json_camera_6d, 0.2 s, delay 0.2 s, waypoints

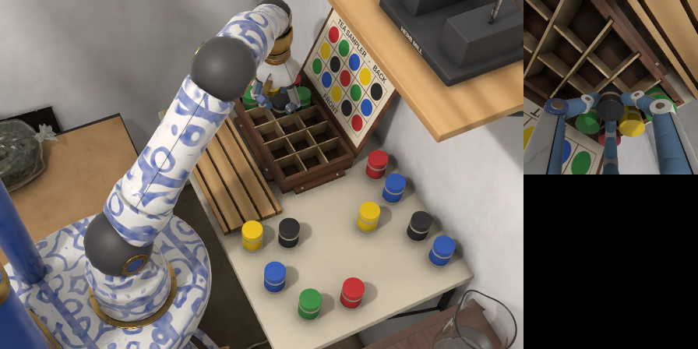R 41 -160 1491, 8 54 84, -64 -62 46, 35, tips 0 -25 146, 21 12 146, -23 13 146. Base. Camera 2054, 1 -57 -82
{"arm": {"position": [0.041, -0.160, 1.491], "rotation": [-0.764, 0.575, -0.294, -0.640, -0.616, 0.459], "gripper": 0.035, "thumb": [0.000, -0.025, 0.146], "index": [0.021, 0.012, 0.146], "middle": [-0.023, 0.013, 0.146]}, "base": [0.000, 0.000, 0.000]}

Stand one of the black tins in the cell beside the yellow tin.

{"arm": {"position": [0.041, -0.159, 1.492], "rotation": [-0.758, 0.585, -0.289, -0.646, -0.611, 0.457], "gripper": 0.041, "thumb": [0.000, -0.028, 0.146], "index": [0.025, 0.014, 0.146], "middle": [-0.024, 0.015, 0.146]}, "base": [0.000, 0.000, 0.000]}
